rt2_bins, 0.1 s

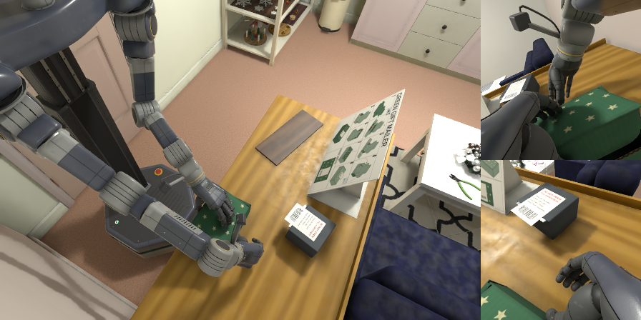R 637 -88 53, -39 46 -80, 92 20 -33, 41, tips 15 19 124, 21 75 125, 4 75 125, -12 76 122, -28 78 109. L 514 -93 93, 17 -27 -95, -99 -3 -17, 84, tips 15 1 125, 21 -96 125, 4 -100 124, -13 -100 121, -27 -97 106. Base. Camera 721 -342 933, -23 49 -84, 88 48 3

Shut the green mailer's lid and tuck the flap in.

0 128 128 128 128 128 128 133 128 128 128 128 128 128 128 128 128 128 128 128 128 128 128 126 128 128 128 130 128 67 128 128 128 128 128 128 128 129 128 128 128 128 128 128 128 128 128 128
